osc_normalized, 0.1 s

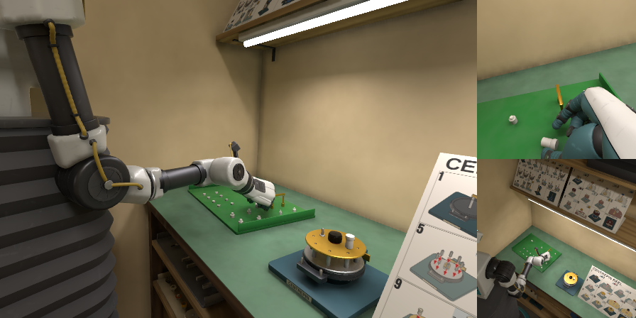R 555 -228 36, 53 46 -71, 66 -75 0, 15, tips 15 25 124, 15 68 125, 6 43 74, -10 41 66, -21 39 60. Base. Camera -137 -663 323, 78 59 -19, 61 -79 4

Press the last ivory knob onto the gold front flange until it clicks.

[-0.001, 0.001, -0.015, 0.000, 0.000, 0.000, 0.67, 0.000, 0.000, 0.000, 0.000, 0.000, 0.000, 0.000, 0.000, 0.000, 0.000, 0.000, 0.000, 0.000, 0.000, 0.000, 0.000, 0.000, 0.000]
